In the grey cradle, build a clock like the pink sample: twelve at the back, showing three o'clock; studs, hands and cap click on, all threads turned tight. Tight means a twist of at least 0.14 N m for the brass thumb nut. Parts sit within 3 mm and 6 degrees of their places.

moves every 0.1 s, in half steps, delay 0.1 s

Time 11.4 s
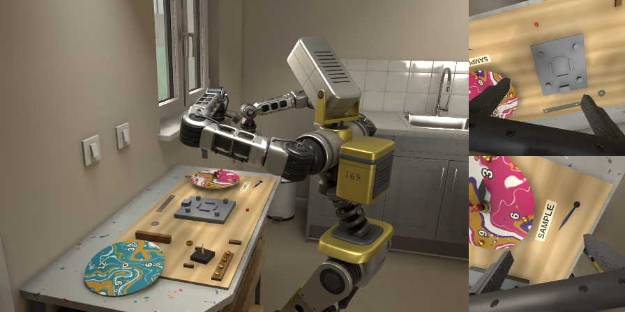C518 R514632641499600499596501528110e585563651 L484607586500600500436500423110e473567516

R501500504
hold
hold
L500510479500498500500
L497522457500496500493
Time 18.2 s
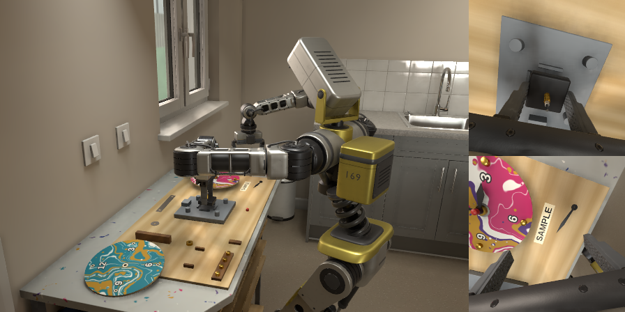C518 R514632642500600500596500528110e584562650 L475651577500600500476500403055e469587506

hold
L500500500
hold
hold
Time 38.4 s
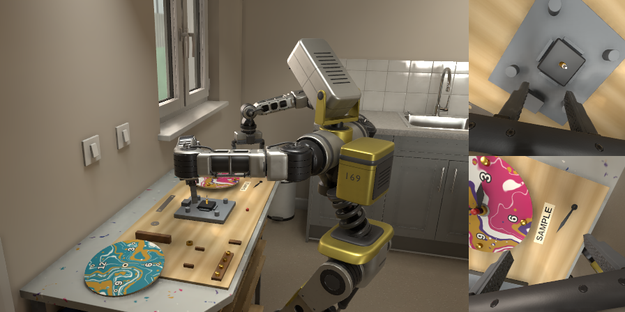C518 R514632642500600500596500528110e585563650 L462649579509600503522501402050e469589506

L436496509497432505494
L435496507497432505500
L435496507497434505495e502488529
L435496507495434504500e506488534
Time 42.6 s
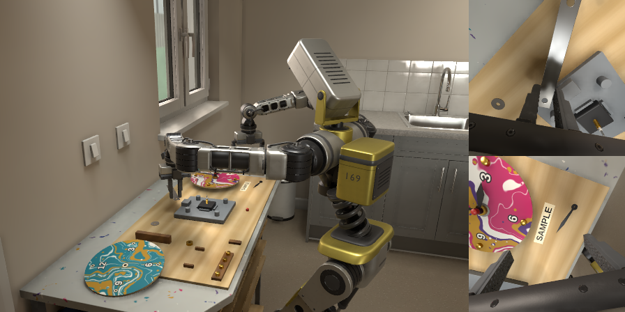C518 R514632642500600500596500528110e585563650 L447647579499600500591501542021e469586511

L561474488502432499500
L561472488500432500500
L561474488499432498500
L555480489499432498500
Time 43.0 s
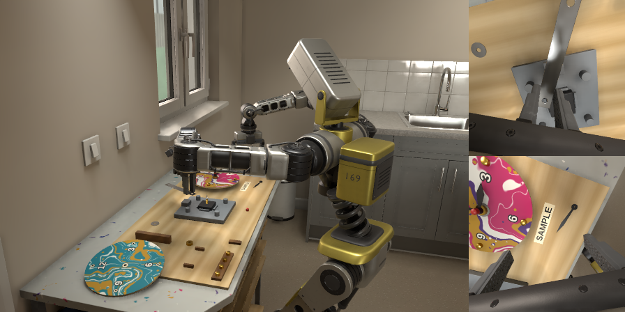C518 R514632642500600500596500528110e585563650 L461641576499600500559500581021e469583505

L546490492499436498500
L534506494499460498500
L524518495500484500500
L511516497
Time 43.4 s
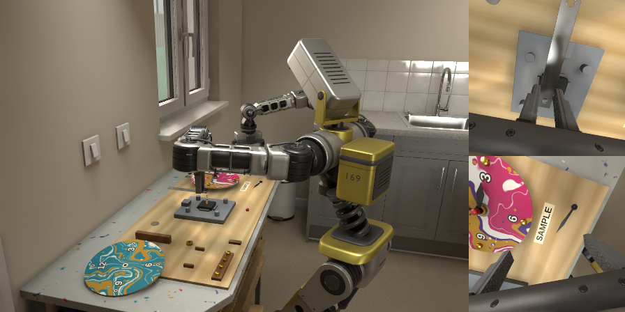C518 R514632642500600500596500528110e585563650 L470640574500600500525500597021e469582502

hold
hold
hold
L502506514
L504512526
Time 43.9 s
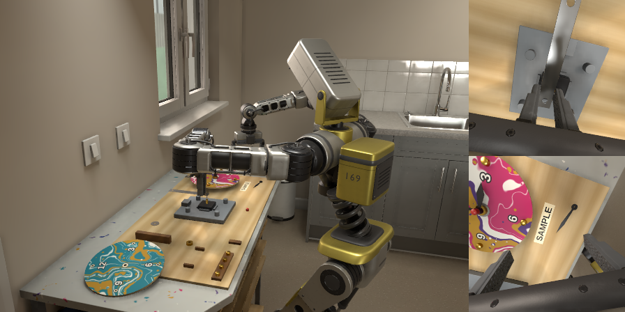C518 R514632642500600500596500528110e585563650 L471642574500600500524500597021e469583502

L502520520
L500524508
L501524502
L501518502
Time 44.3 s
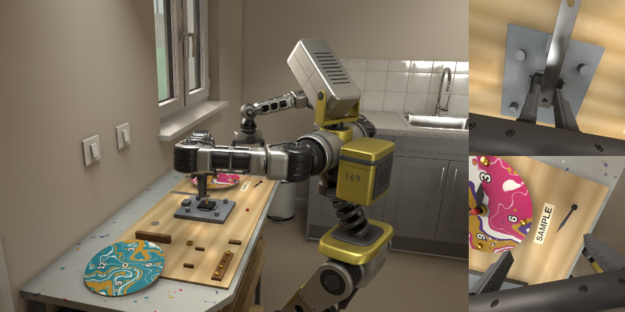C518 R514632642500600500596500528110e585563650 L471646578500600500524500597021e469585506

L500512500
L500510500
Le500496500
hold
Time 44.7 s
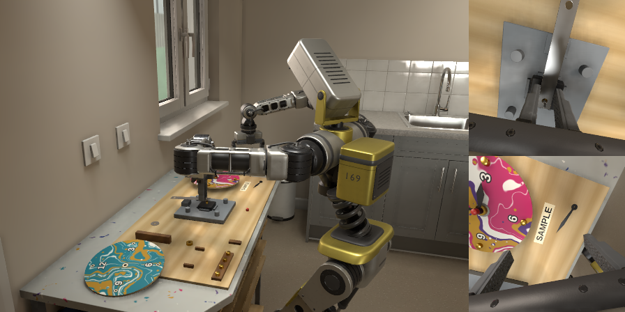C518 R514632642500600500596500528110e585563650 L471649578500600500524500597022e469586506

hold
hold
L498510501
L500520500
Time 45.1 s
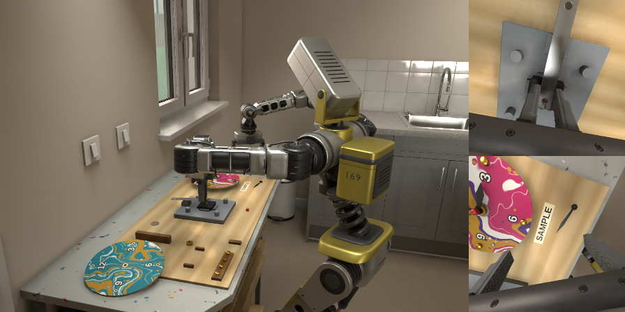C518 R514632642500600500596500528110e584562650 L471649578500600500524500597021e469585506

L499520498
L498514499
hold
hold
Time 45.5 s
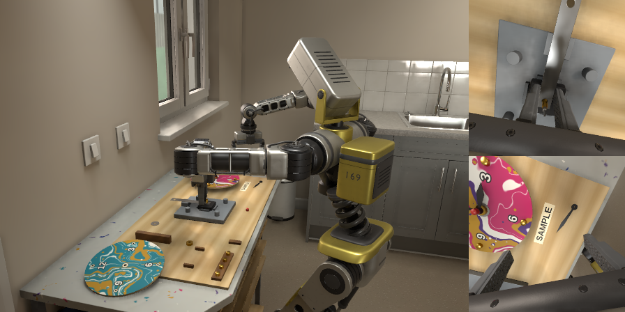C518 R514632642500600500596500528110e584562650 L471653578500600500525500597022e469587506

hold
L500504500498500501510
hold
hold
hold
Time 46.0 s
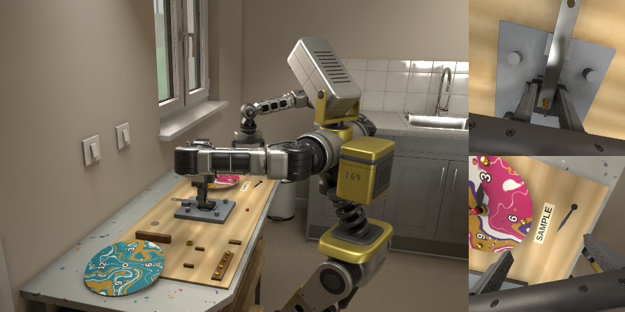C518 R514632642500600500596500528110e584562650 L471653578500600499524501597031e469587507

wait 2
R500496500 L501498502
R500482500e500482500 L501486502e500482500
R500466500e500464500 L500466500e500464500
R500456500e500456500 L500454500e499456498
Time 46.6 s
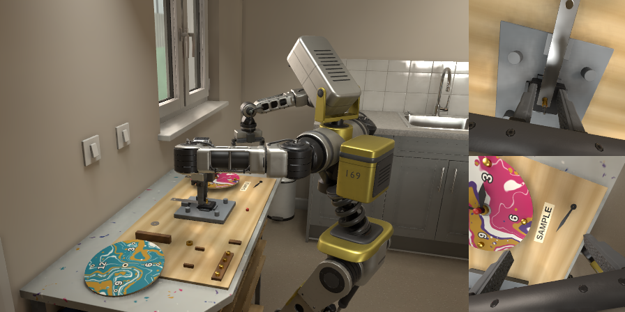C518 R514629642500600500596500528110e585561650 L471650578500600499525501597031e469586507

R500456500e500458500 L500456500e499456498
R500462500e500460500 L500462500e500460500
R500474500e498470501 L500474500e500470500
hold
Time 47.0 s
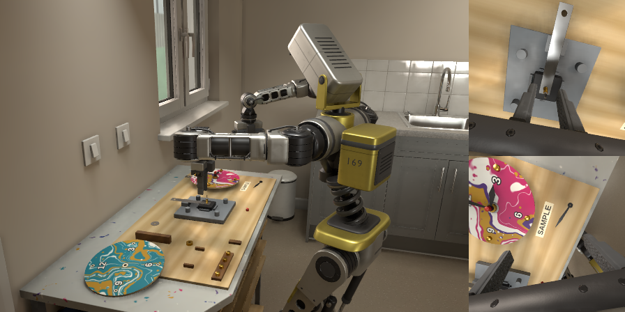C518 R514620642500600500596500528110e585551650 L471641578500600499525501597031e469576507

hold
hold
hold
hold
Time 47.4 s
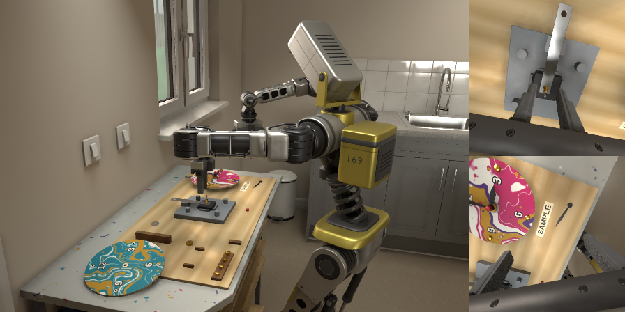C518 R514619642500600500596500528110e584550650 L471641578500600499525501597031e469574507

B500500503
L500500500 B500500515
B500500533
R497500497 B500500548
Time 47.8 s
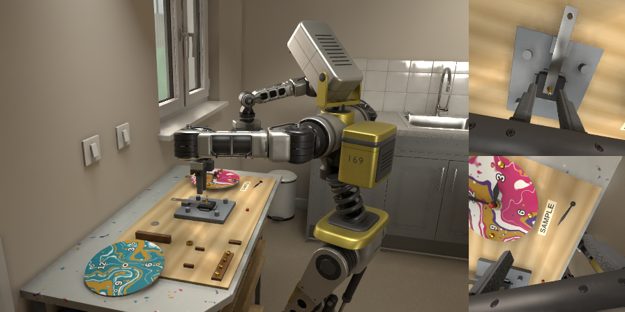C518 R511619640500600499595500531110e582550650 L470640574500600499522501598031e470574505

L499500496 B500500555
B500500553
B500500543
L501500502 B500500525
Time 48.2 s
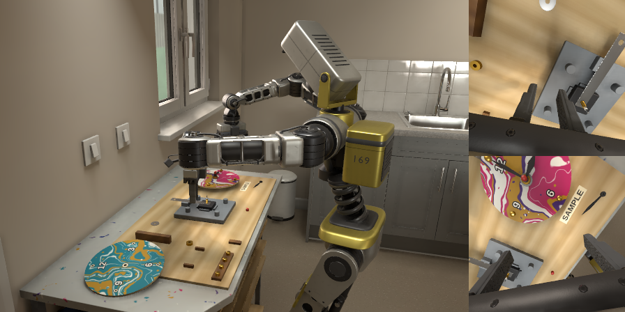C518 R495619626500600500589500546110e564550648 L465640554500600499506501600031e476574486

hold
R503500503 L501500504
hold
hold
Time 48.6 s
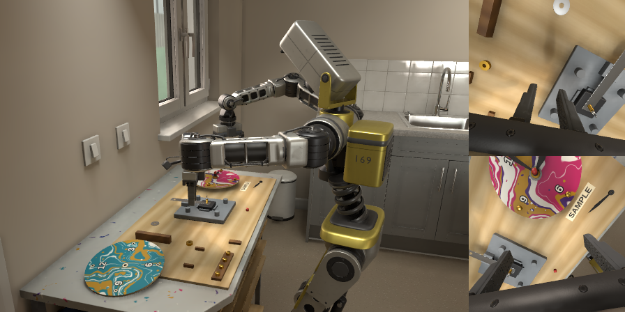C518 R493619623500600500588500548110e559550647 L465640552500600499503501600031e478574482

hold
R492504480500512500500 L501498483517494495500
R483508459500524500500 L501494462537490491500
R473510433500536500500 L500492444550486487500
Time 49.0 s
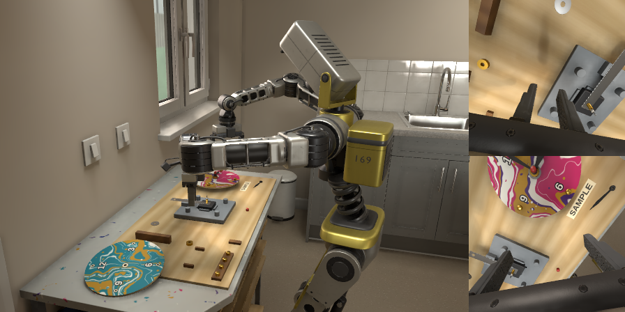C518 R492620621500600499591500542110e559550646 L465640549502600508500492600031e479575478

R465512421500546500500 L500488437558482484500
R464516415500550500500 L497486436562476490500
R463516413502550499500 L495486437559468495500
R464516415500548500500e450500432 L493484435556464498500
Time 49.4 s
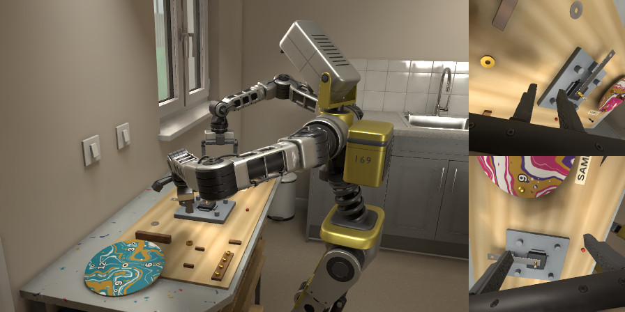C518 R485623603500600500600500509110e548550636 L465638536505586551483451585031e492579448

R468514422501546502500e457502436 L488482435554460500500
R476510442501536502500e471506452 L487482435550456506500
R484508461500522500500 L485482438541452511500
R490504480500512500500 L486486446531458512500
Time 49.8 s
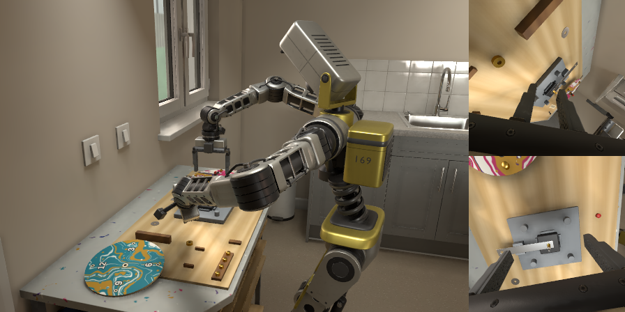C518 R478626588500600500598500479110e539551623 L462634521483560578463423551031e513575428

L486490454524466509500
L488492460521468508500
L490490459519468509516
L489490457516466512500
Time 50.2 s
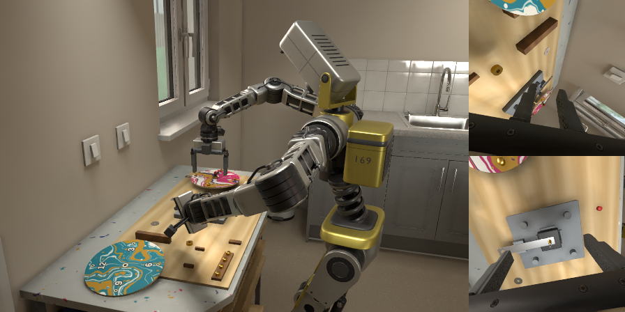C518 R477626587500600500597500475110e538552620 L460632511457543579458413525032e525572422

L490492455514462512500
L493494462512466511500
L498498480508482506500
L499500496502494501500
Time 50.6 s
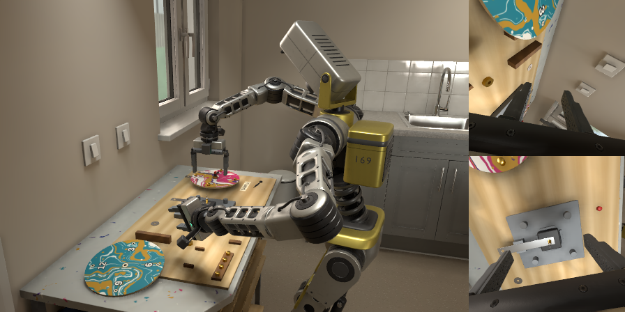C518 R477626586500600500597500476110e538552620 L458630502435531569461408505047e543586419

hold
L500498500
hold
L500500500
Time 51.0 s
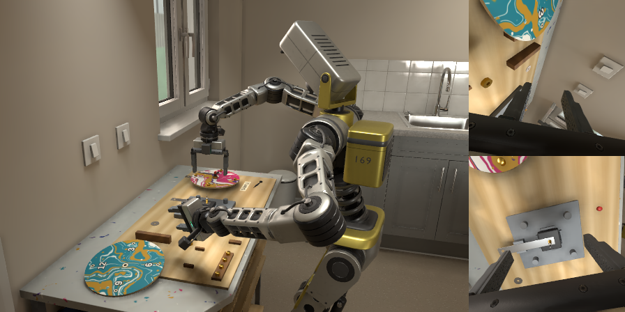C518 R477626587500600500597500476110e538552621 L458630502434531568461408505047e545588419

hold
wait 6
Le494490500
Le494490500
Le493488498
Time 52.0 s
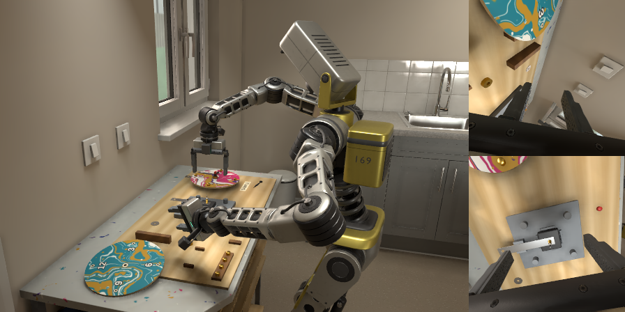C518 R477626587500600500597500476110e538552620 L458630502434531568461408505047e544588419

Le491486499
Le489484499
Le487478498
Le500500500
Le500500500
Le500496500
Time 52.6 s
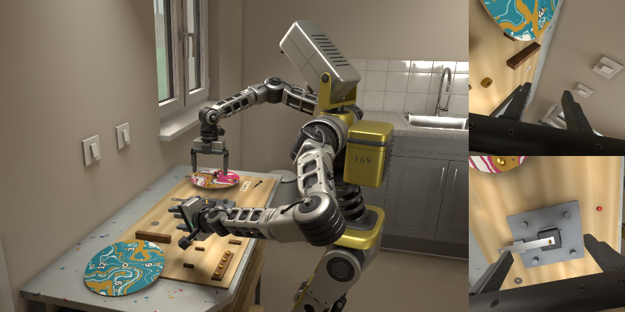C518 R477626587500600500597500476110e538552620 L458630502434531568461408505047e544588419

Le498496501
Le498496501
Le498496501
Le498496501
Le498498501
Le498496501
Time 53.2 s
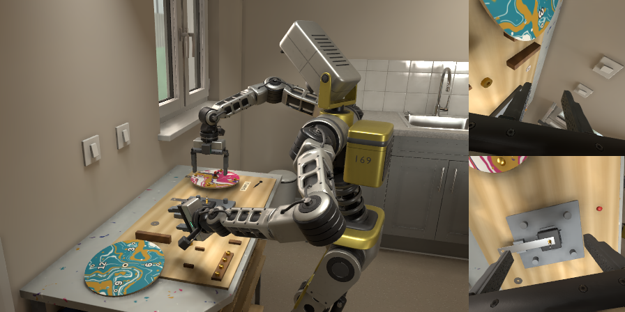C518 R477626587500600500597500476110e538552620 L458630502434531568461408505047e544588419

Le498498501
Le498498501
Le498498501
L499500498501498502520e506506500
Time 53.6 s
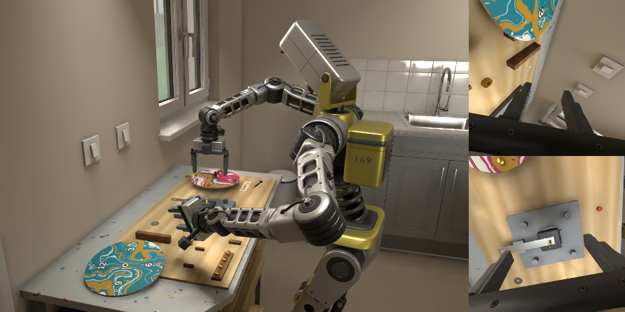C518 R477626587500600500597500476110e538552620 L458630502434531568461408505047e544588419

L494494475507478508500e563566514
L489488445513452515517e615620540
L493490437513448517500
Re501496502 L493492448508458514500e578594551
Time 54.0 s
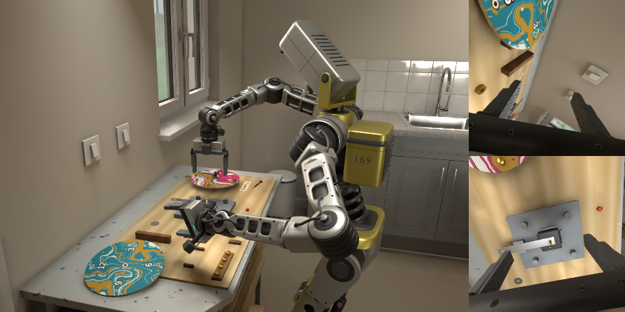C518 R477626586500600500597500476110e538552620 L457629496422525557467406494079e557601423

Re499490502 L495496470504476507500e536536529
Re497488503 Le511500507
Re497492503 Le500492500
Re497492503 Le499492498
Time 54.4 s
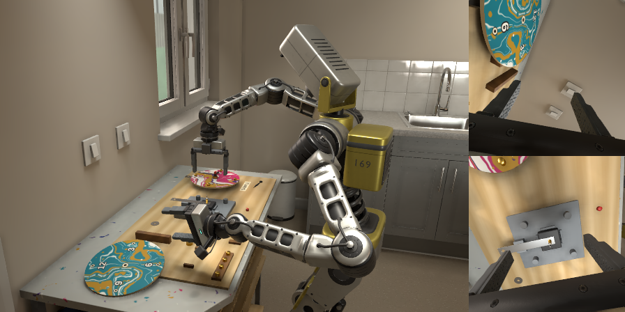C518 R477626587500600500597500476110e538552620 L456628488410517541475405484079e567613429

Re497492503 Le499492498
Re497492503 Le499492498
Re497492505 Le499492498
Re497492505 Le501502502
Re497492505 Le501502504
L500500500500500500500
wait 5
L501504496498498499500
L500512485494496494500
L501520475491496490500e492466480
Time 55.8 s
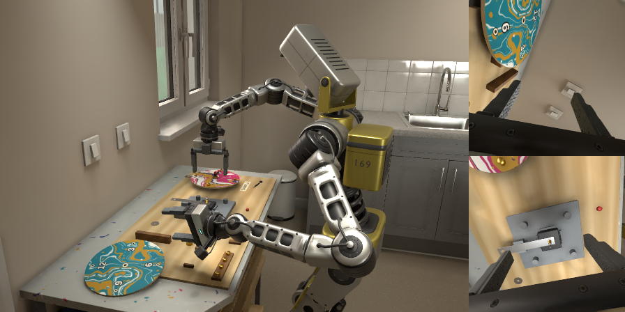C518 R477626587500600500597500476110e538553620 L456628488410518541474405485079e567613429

L500526466486494488500e487454472
L500528458482490489500e483446472
L498524452480488489500e476436470
L496520453480486489500e467434473
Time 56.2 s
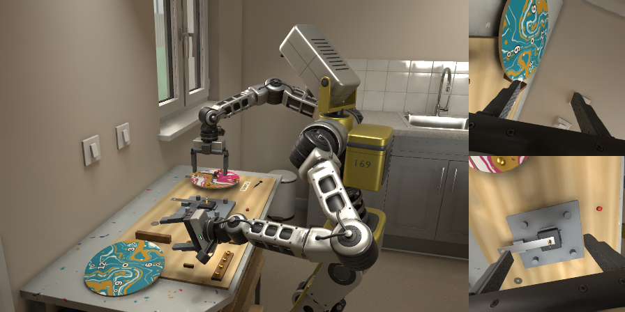C518 R477626587500600500597500476110e538553620 L456633481410529534467406493079e565604424

L492514459481486493500e460430472
L488504466485488498500e448430480
L488498481489492503500e443434486
L487494498494496508500e435440493
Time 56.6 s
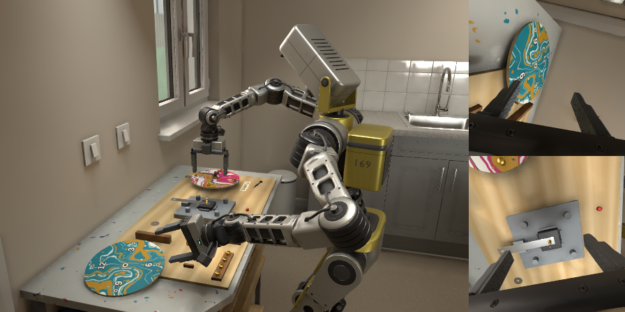C518 R477626587500600500597500476110e538553620 L454636472410537520462407503079e556588418

L486490515501500510500e431452500
L489490533508504512500e434460501
L495492545514508510500e433474508
L501494552517512509500e438482510
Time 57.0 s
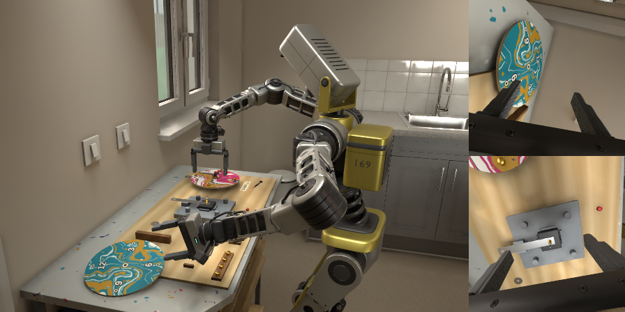C518 R477626587500600500597500476110e538553620 L452634475407531520469405503079e541577418

L506496553519512509500e445490511
L509500550519512507500e453496512
Re502500499 L510502541518510503500e464500511
L509500531513508502500e475500508
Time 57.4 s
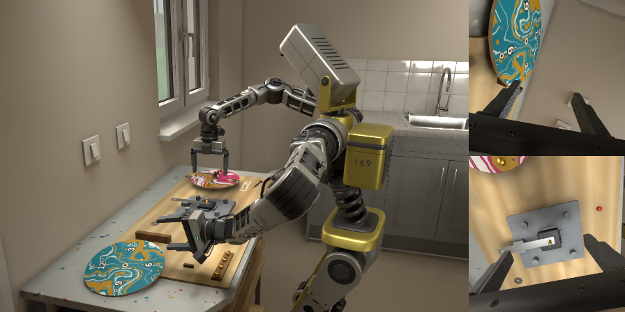C518 R477626587500600500597500476110e538552620 L453633486408521532475403492079e529575420

L506500519508506500500
L502498508
L501500502500500500500
hold
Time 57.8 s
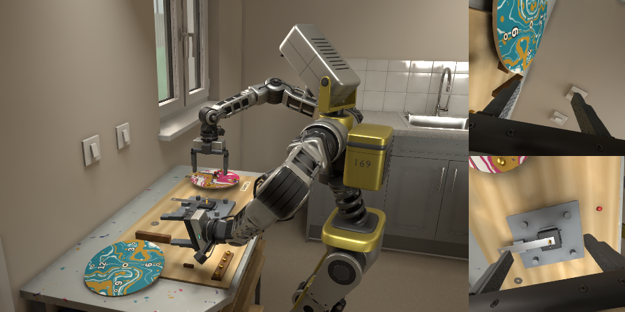C518 R477626587500600500597500476110e538552620 L454634491409518538475404487079e526575422

hold
Re498492501 L500522500500498500497e463496515
L496542501500496500495
L493554504500496500500
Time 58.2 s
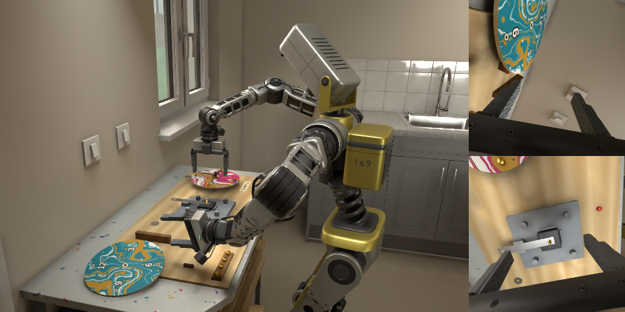C518 R478626587500600500597500476110e538552620 L454635491409518537476404487079e523574423

L489554505500496500500
L480538508500496500500
L472522511
L468512512
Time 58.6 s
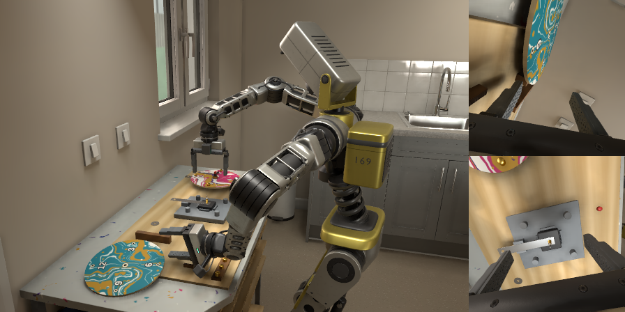C518 R477626587500600500597500476110e538551620 L451646492408518534476404486074e511580429

L472506511
L476504509
L481504508
L490502503
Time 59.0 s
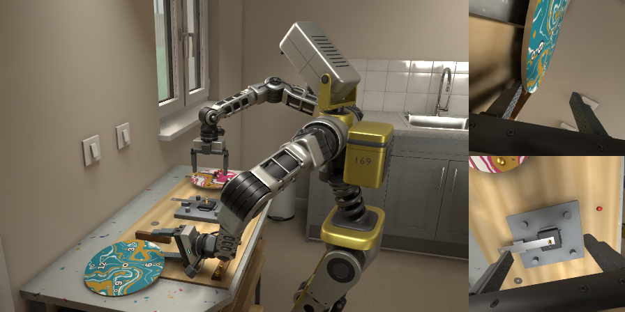C518 R477626587500600500597500476110e538551620 L445648494408518534476404486074e508582432

hold
hold
L500500500500500500460
L500500500500500500460
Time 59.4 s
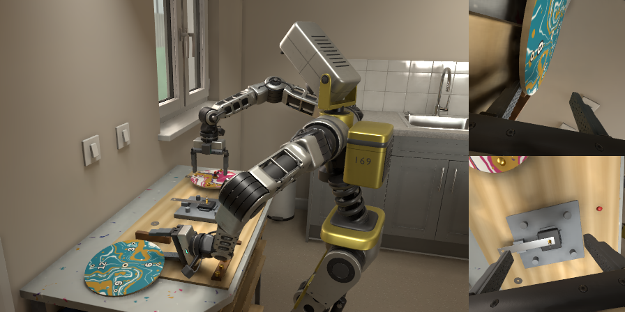C518 R477626587500600500597500476110e538551620 L444648495408518534476404486074e507582433

L500500500500500500460
L500500500500500500466
hold
hold
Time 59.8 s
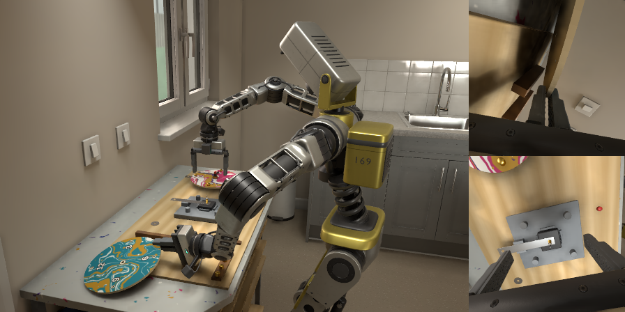C518 R477626587500600500597500476110e538551620 L444648495408518534476404486005e507582433

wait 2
L504478507
L510460518
L525460542497504503500
L540472569495506506500
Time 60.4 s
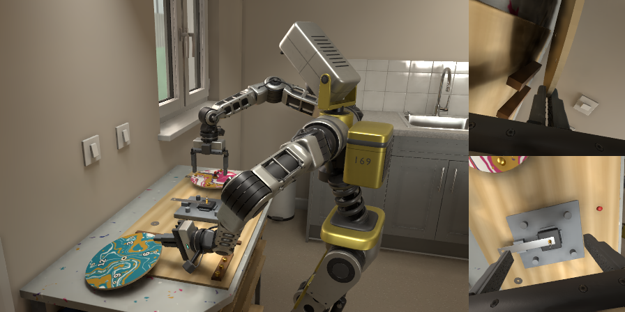C518 R477626587500600500597500476110e538551620 L445644497408519534475404485005e509580431

L549484585495506506500
L552492589495508506500
L552496589494508506500
L553496591495508506500
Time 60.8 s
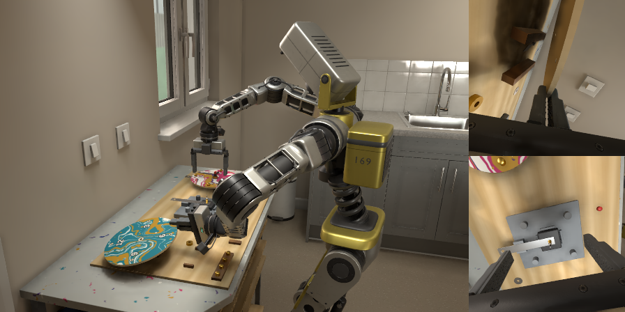C518 R477626587500600500597500476110e538551620 L455640514409517538478403490005e502585437

L553498591495508506500
L552498589496508507500
L552496589496508507500e464548582
L552496589495508506500
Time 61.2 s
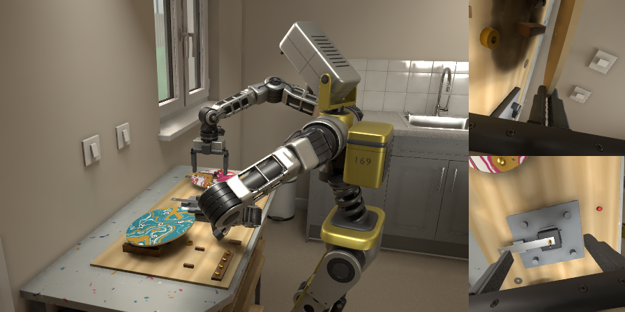C518 R477626587500600500597500476110e538551620 L466639534410514542482402495005e493596452

L553496591495508506500
L552498589495508506500e489548593
L552498589495508506500e494542598
L552496589495508506500e502538597
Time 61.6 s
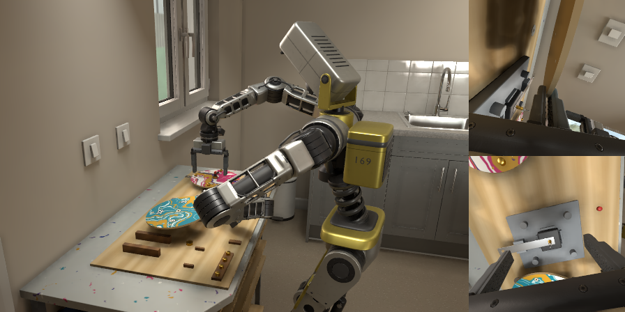C518 R477626587500600500597500476110e538551620 L478639553412513546485401499005e488607472

L554496588495508506500e512538595
L554496588496508507500e519536590
L551498585496506507500e532542576
L547498578497506505500e535536567
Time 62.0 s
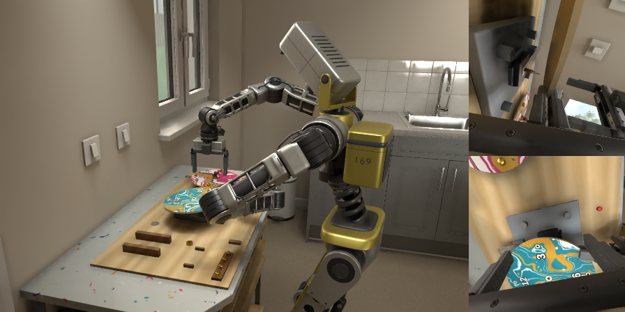C518 R477626587500600500597500476110e538551620 L490638573414511550489401503005e491616493

L537498560497506503500
L525498541
L512498519499502502500
L504498505
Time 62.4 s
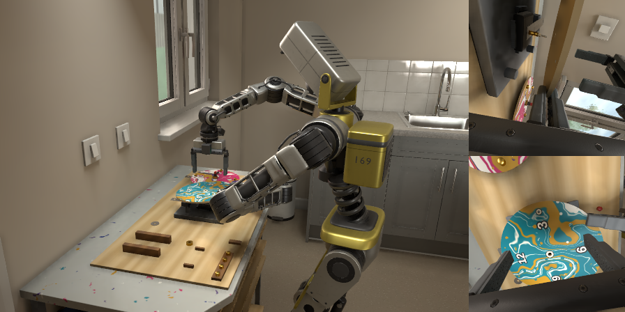C518 R477626587500600500597500476110e538551620 L498638587416510553491400505005e497621505

hold
hold
L499512498
L501526496
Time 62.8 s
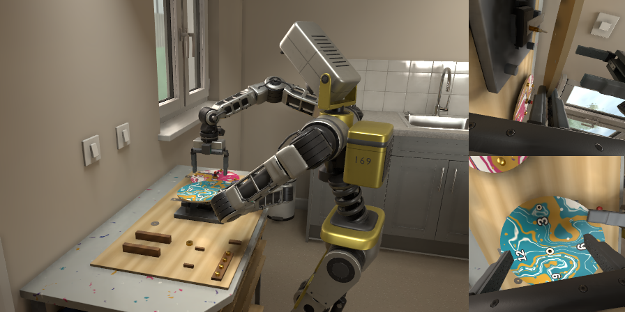C518 R477626587500600500597500476110e538551620 L498638587416510553492400505005e497621505

L501530496499500504500
L501524498
L500514500
L500504500500500500500
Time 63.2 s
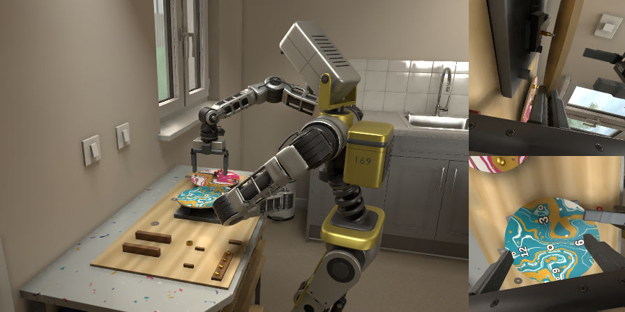C518 R477626587500600500597500476110e538551620 L499644587416509553493400506005e498623504

hold
L500498500
hold
L500504500
L500508500500500500500
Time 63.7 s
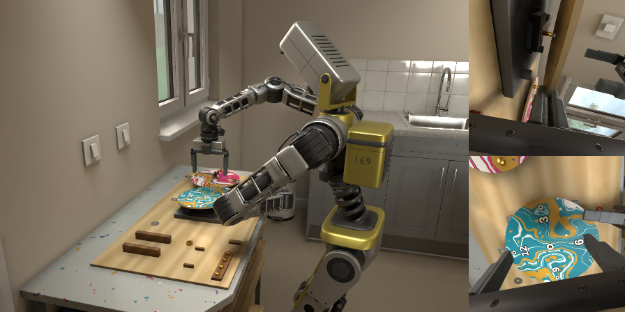C518 R477626587500600500597500476110e538551620 L499644587416509553493400505005e499623504

L500510500
L500510500
hold
hold
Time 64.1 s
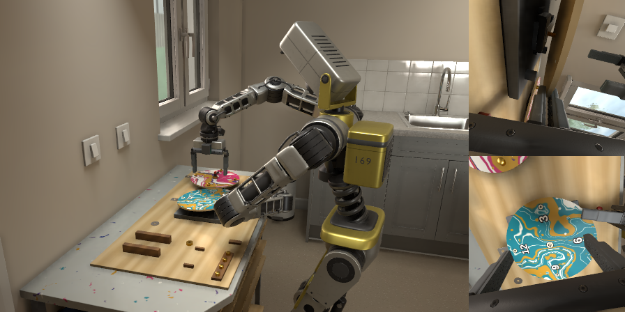C518 R477626587500600500597500476110e538551620 L499647587416509553492400505005e499624504

hold
L500502500
L500506500
hold
hold
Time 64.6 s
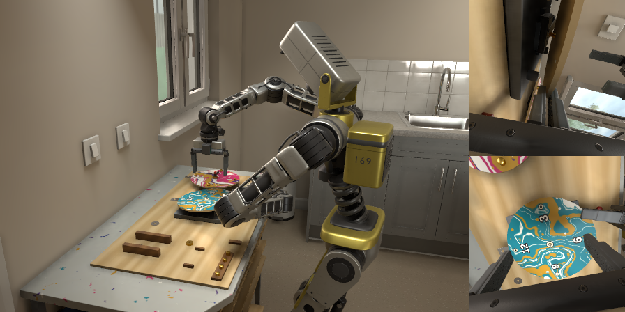C518 R477626587500600500597500476110e538551620 L499647587416509553492400505005e500624504

hold
L500500500500500500510
L500500500500500500509
hold
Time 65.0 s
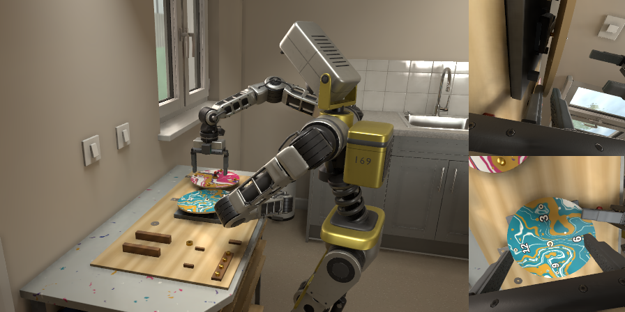C518 R477626587500600500597500476110e538551620 L499647587416509553493400505015e500625504

hold
L502500499500500500510
hold
hold
